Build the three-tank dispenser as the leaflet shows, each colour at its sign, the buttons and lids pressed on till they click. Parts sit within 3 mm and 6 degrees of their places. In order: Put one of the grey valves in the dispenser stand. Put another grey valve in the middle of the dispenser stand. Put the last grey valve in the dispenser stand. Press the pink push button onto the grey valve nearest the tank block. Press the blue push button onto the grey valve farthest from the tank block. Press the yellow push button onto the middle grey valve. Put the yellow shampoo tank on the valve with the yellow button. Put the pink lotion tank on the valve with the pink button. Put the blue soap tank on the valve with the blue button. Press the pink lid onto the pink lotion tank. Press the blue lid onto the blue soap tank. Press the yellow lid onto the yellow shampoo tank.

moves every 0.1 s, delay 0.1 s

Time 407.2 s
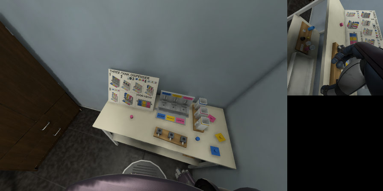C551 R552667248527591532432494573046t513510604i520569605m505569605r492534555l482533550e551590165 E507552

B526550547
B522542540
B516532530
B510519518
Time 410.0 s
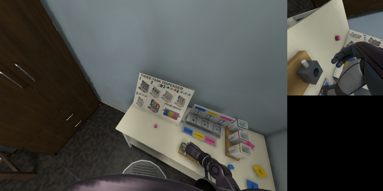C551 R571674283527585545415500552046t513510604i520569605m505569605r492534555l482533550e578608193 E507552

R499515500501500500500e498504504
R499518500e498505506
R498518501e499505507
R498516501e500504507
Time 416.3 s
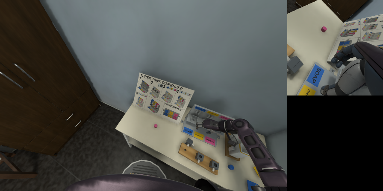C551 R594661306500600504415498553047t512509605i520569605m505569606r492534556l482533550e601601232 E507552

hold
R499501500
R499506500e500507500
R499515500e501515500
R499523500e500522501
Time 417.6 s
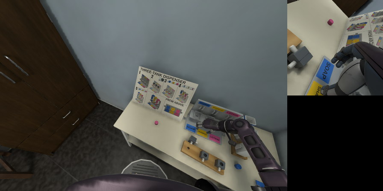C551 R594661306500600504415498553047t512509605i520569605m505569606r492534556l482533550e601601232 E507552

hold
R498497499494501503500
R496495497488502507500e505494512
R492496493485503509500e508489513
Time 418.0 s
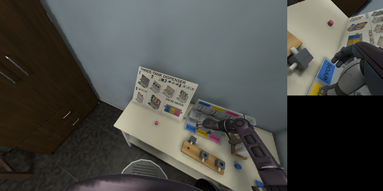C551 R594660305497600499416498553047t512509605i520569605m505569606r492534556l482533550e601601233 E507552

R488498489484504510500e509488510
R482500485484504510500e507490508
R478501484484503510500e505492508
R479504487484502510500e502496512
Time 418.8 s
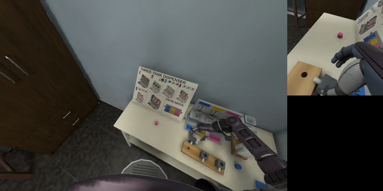C551 R582662296472588462420501560047t512509605i520569605m505569605r492534556l482533550e604596241 E507552

hold
R499508500501499500500e498501504
R500516501e496503509
R500520501e495504511
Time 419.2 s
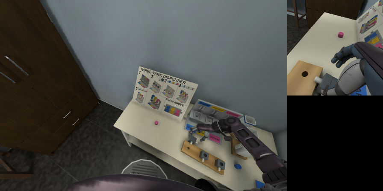C551 R582664296472588462420500560047t512509605i520569605m505569605r492534556l482533550e604597243 E507552

R499519500e495505511
R499516500e494505509
R499513500500500500500e494506507
R499509500
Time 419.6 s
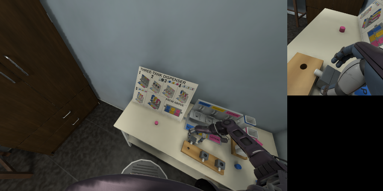C551 R582671296472588462420500560047t512509605i520569605m505569605r492534556l482533550e601598247 E507552

R499506499
hold
R499501500
hold
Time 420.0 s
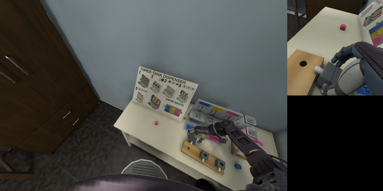C551 R582673296472588462420500560047t512509605i520569605m505569605r492534556l482533550e600600248 E507552

hold
Rt500505500i500495500m500495500
hold
Rt500505500i500495500m500495500
Rt500505500i500495500m500494500
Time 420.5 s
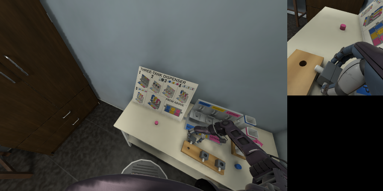C551 R582673296472588462420500560041t513512605i520566605m505566606r492534556l482533550e600600248 E507552

Rt500504500m500495500
Rt500504500i500495500m500494500
Rt500501499i499500500m500499499
Rt501511498i499496499m500495498r500500499l501500499
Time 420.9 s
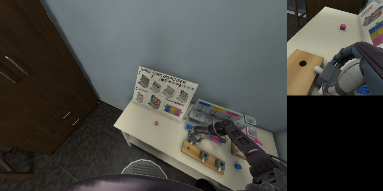C551 R582673296472588462420500560034t513515605i520562605m505561606r492534556l482533550e600600248 E507552

Rt502522494i499492498m499491496r500500497l501500498
Rt502528491i499488497m499487495
Rt502526492i499488497l501500498
R499497500t502526492i499487497m500486495r500500498l500500498
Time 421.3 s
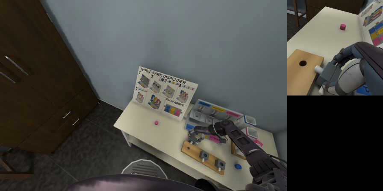C551 R582673296472588462420500560031t513517604i520561605m505560605r492534553l483533549e600600248 E507552

R499494500r500500498
R499490499r500500498l500500498
R499486499i499487497r500500498l500500498
R500483500
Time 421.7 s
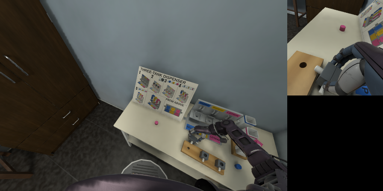C551 R582671296472588462420500560030t513517604i520561605m506560605r492533551l482533546e602598246 E507552

R499483500r500500498l500501498
R499488500
hold
Rr500501499l500501499
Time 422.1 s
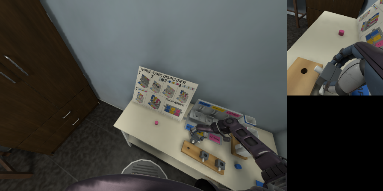C551 R582665296472588462420500560030t513517604i520561605m506560605r492533549l482534544e604595245 E507552

hold
R499499500501500499500
R498496499503502495500
R497493498504503490500t502526492r499501499l500501499
R496492497506504486500
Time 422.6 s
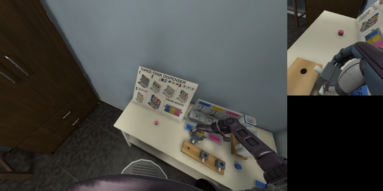C551 R582665296475590465421502561030t513517604i520561605m506560605r492534548l482535543e606593241 E507552

R495493497507505483500
R494494497508506482500
R494495497508505483500
R493496497508505483500
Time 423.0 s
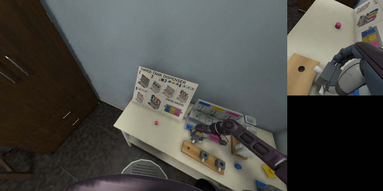C551 R581662296493596473426513566030t513517604i520561605m506560605r491535547l482536543e610586236 E507552

R492497496508505483500
R492497496508505484500
R492498496508505484500
R492499496508505483500
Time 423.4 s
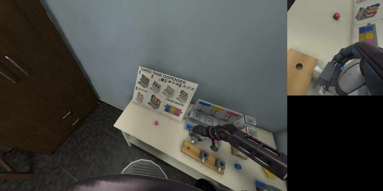C551 R579661294517597485436522574030t512517604i520561605m506560605r491535547l482536543e613582232 E507552

R492499496509505483500
R493499496509505483500
R493500496509505483500
R493500496510505482500
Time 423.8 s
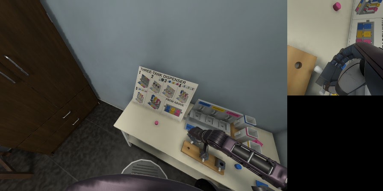C551 R577661293536593494446527580030t512517604i520561605m506560605r491535547l482536543e611586229 E507552

R492500496510505483500
R492501496509505483500
R493501496509506483500
R493501495509506483500
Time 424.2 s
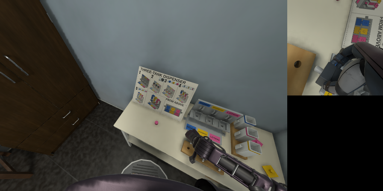C551 R575661291557582502459527587030t512517604i520561605m506560605r491535547l482536543e604597226 E507552

R492501496510505483500e473527488
R492503496510505483500e467529483
R493503496509505483500e462529479
R494503496509505483500e460526478
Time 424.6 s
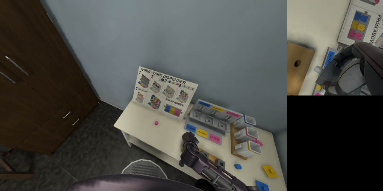C551 R573661289575566507472522593030t513517604i520561605m506560605r491535547l482536543e593608220 E507552

R494503495509506483500e460523480
R494503496510506483500e459519482
R494503496510506483500e458517484
R495503497510506483500e458514486
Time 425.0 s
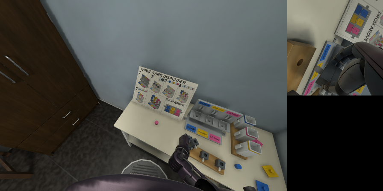C551 R571662288589545507485515598030t513517604i520561605m506560605r491535547l482536543e576618212 E507552

R495504496509505485500e460512490
R492510493506503490500e466507490
R490514491502501495500e474504491
R493511493e485501494
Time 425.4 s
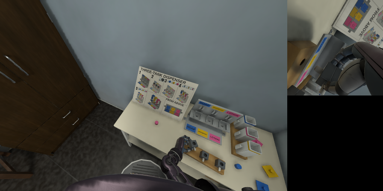C551 R569663285596526504494506600030t513517604i520561605m506560605r491535547l482536543e560623208 E507552

R497504498
hold
hold
R499503501
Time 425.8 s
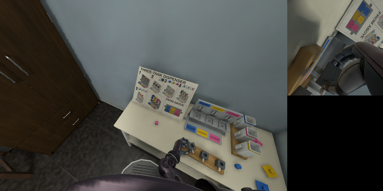C551 R568666283597525504494506600030t513517604i520561605m506560605r491535547l482536543e556623206 E507552

R498506501501500500500e493501499
R498507501501500501500e490501498
R499506500e491501498
R499505500e493501498
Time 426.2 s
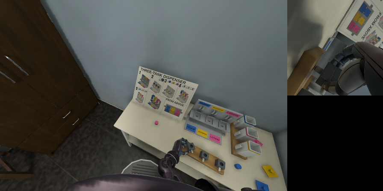C551 R567669284597526505494505600030t513517604i520561605m506560605r491535547l482536543e554624206 E507552

R499505501e492501498
R500505501e492501499
R499507501e492501500
R499507500
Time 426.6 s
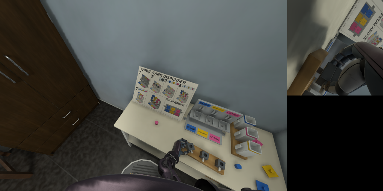C551 R567671284596526505494505600030t513517604i520561605m506560605r491535547l482536543e551624205 E507552

R499505501
hold
hold
hold
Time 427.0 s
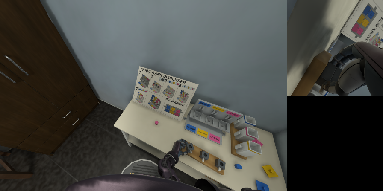C551 R567673284597526505494505600030t513517604i520561605m506560605r491535547l482536543e550624206 E507552

R499499500t501514497i499493499m499493498
Rt501500500i500499500m500499500
R499498500t500498500i500502500m500502500
R499498501t500496500i500504500m500504500
R499495501t500493500i500509500m500509500r500500501l500500501
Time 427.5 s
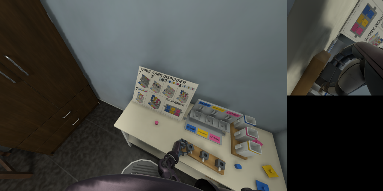C551 R567672284596526505494505600034t513515604i520562605m506562605r491535547l482536543e550624206 E507552

R499493501l500498504
R499490500t500496500i500504500m500505500r500499505l500499503
R500488500r500499504l501498504
R500485500l500500502
